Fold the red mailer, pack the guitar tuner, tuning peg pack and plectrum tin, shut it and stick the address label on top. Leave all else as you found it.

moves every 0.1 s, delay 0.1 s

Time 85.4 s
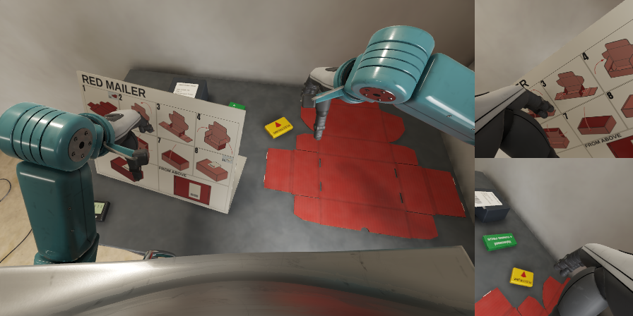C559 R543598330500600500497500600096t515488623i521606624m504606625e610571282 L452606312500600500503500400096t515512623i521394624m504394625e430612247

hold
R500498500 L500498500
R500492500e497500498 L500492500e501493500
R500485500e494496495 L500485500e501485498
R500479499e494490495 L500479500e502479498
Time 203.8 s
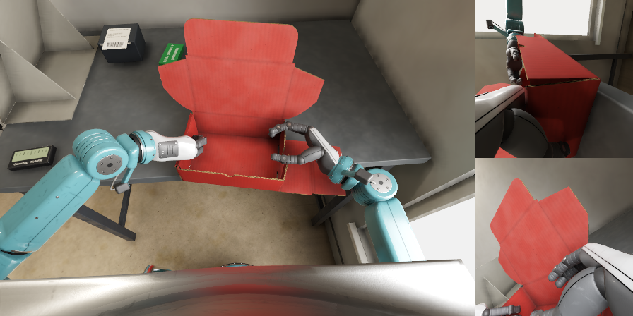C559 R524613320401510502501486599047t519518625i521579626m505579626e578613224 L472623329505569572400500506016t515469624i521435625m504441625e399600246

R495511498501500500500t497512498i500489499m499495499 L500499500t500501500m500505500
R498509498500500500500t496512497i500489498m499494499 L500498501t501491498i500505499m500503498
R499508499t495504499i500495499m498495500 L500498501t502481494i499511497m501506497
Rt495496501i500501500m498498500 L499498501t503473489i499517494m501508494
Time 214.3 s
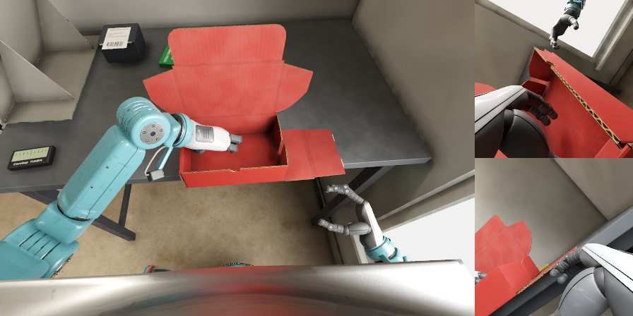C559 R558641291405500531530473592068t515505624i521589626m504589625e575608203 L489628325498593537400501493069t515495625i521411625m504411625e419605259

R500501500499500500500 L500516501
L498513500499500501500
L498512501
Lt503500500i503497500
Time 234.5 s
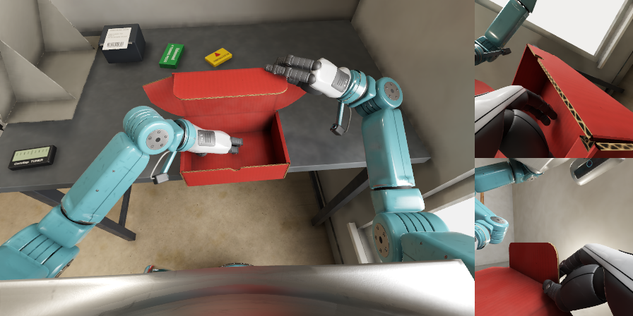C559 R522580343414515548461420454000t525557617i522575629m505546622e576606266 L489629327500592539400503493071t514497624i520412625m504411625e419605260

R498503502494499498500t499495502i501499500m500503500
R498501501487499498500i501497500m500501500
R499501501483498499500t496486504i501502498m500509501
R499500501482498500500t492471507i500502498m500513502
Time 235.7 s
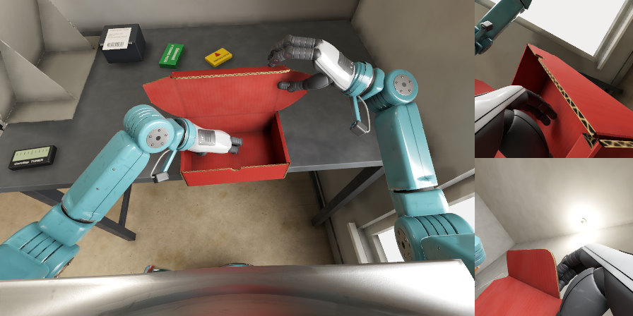C559 R522578340411540523461408510052t509503622i521571623m505571625e586604265 L489629327500592538400503493071t514497624i520411625m504411625e419605260

R500498501482499500500t506511502
R500499501482498500500t503509501m500501500
R500499502481498500500t501500500i500498500
R500499502481498500500t501507499i500492499m500498499
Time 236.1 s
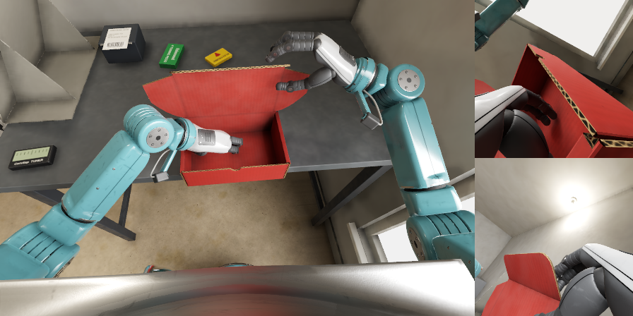C559 R522577339411544509461414532043t515516625i521576625m504571625e590602265 L489629327500592538400503493071t514497624i520411625m504411625e419605260

R500498501482498500500t500503500i500497500m500501500
R500498501482499501500t501506500i500498500m500499500
R500498501482499501500t500500501m500502500e513492503
R500498501482499501500t500502500i500499500m500499500
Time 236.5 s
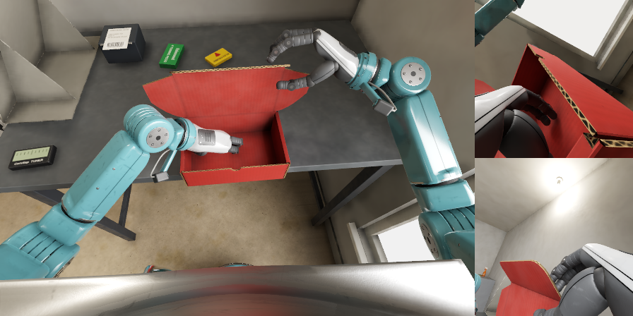C559 R522575338410544496461425553036t515520624i521572625m504571625e595599266 L489629327500592538400503493071t514497624i520411625m504411625e419605260

R499495500487500503500t500506499i500495500m500498500
R498491500495502507500t500502499i499500500m499500500
R498490499504503509500t500506499i500498500m500499500
R499491500511504508500t500499500i500501500m500501500
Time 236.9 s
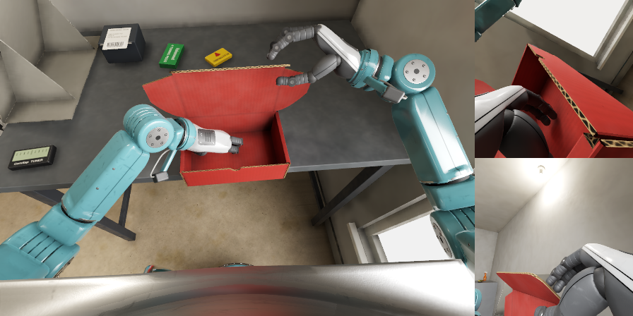C559 R521572336407537491466431563031t515524624i521570625m504571625e595599265 L489629327500592538400503493071t514497624i520411625m504411625e419605260

R499495501510503505500t500503500i500497500m500499500
R499499502505502502500t500498500i500501500
Rt500499500i500501500
hold
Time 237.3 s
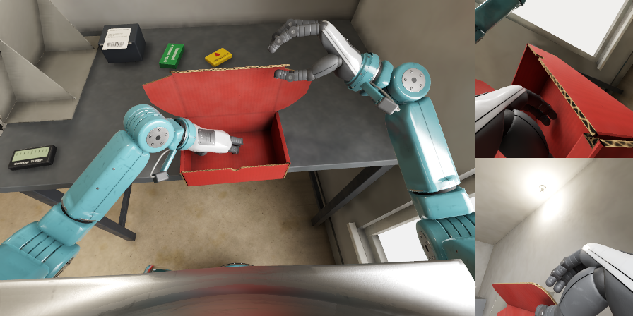C559 R521569336405532498473422556030t515525624i521569625m504570625e592602263 L490629327500592538400503493071t514497624i520411625m504411625e419605260

hold
hold
R500502503
R500502504
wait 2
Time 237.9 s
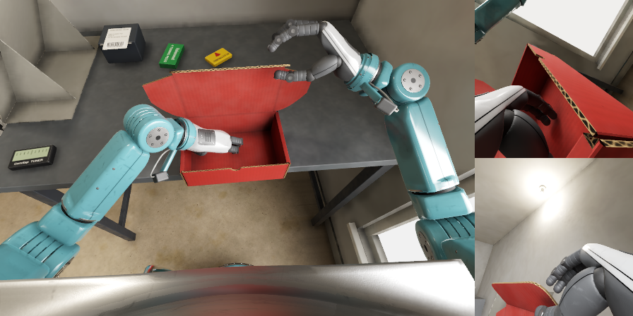C559 R521569336405532498473422556031t515524624i521570625m504570625e592602263 L490629327500592538400503493071t514497624i520411625m504411625e419605260

R500500498501500501500i500499500
R501499492502501501500t500503500i500495500m500496500
R502498489503501501500
R502498490503501501500i500496500m500496500
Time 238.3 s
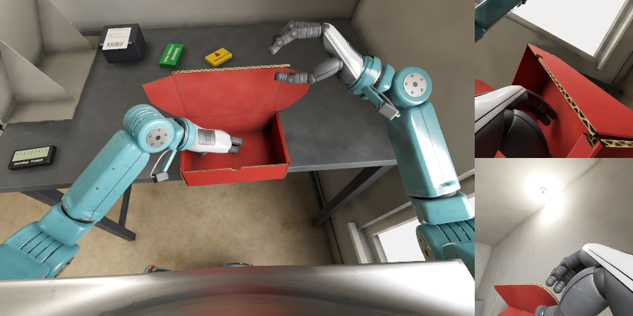C559 R521568333405531500474420554026t515526624i521566625m504567625e592603260 L489629327500592538400503493071t514497624i520411625m504411625e419605260

R501499495502501501500t500503500
Rt500499500m500501500
Rt500504499i500496499m500499499
Rt500500501i500498500m500498500
Rt500503500i500496500m500496500
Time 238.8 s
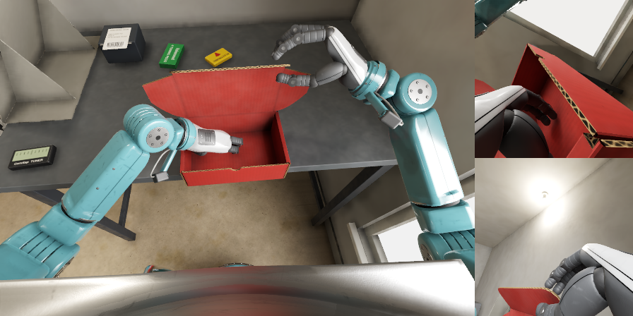C559 R521568331405530502475419553020t515528624i521563625m504565624e592604258 L490629327500592538400503493071t514497624i520411625m504411625e419605260

Rt500502501i500497501m500497501
Rt500504500i500496500m500496500
Rt500504500i500495500m500496500
Rt500504500i500494500m500495500
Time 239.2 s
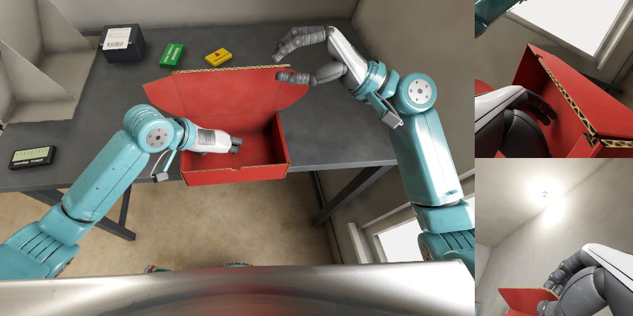C559 R521568331405530502475419553013t516531624i521559625m504560625e592604258 L490629327500592538400503493071t514497624i520411625m504411625e419605260

Rt500504500i500495500m500496500
Rt499504500i500494500m500495500
Rt499504500i500499499m500495500
Rt500504500m500495500
